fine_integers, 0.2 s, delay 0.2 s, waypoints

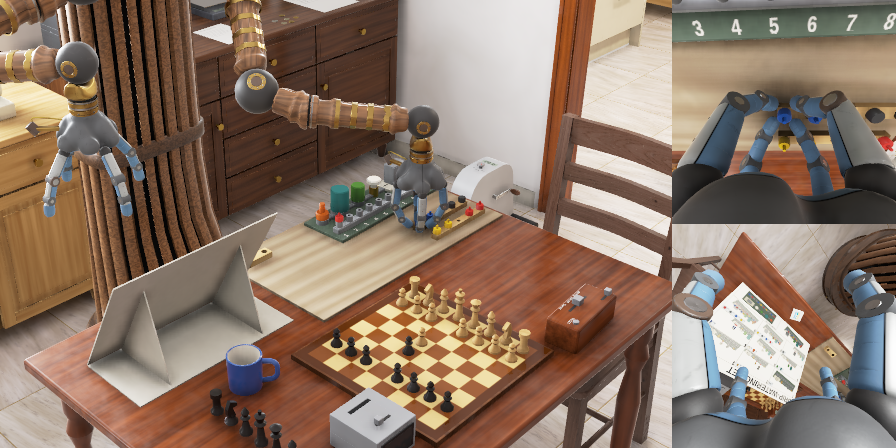R 450 -498 1089, 0 0 -100, 0 100 0, 195, tips 0 -110 179, 109 0 179, 0 109 179, -109 0 179. L 684 290 784, 0 0 -100, -71 71 0, 29, tips 0 26 180, 25 0 179, 0 -23 180, -27 -1 180. Base. Camera 2087 -1455 2042, -61 62 -49, 72 70 -1
45012,-49834,108932,-4,-31394,-25,19540,0,-10962,17891,10941,2,17898,2,10943,17897,-10942,2,17898,68412,28976,78380,-11986,29033,42,2944,0,2561,17956,2494,23,17891,7,-2343,17975,-2656,-62,17958,0,0,0

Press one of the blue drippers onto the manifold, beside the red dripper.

45036,-49867,108925,-14,-31401,-8,19540,0,-10956,17894,10935,2,17900,2,10935,17900,-10935,2,17900,68438,28938,78341,-12000,29084,-56,1603,0,1907,17470,1092,24,17249,-6,-857,17227,-1654,45,17352,32,-57,1
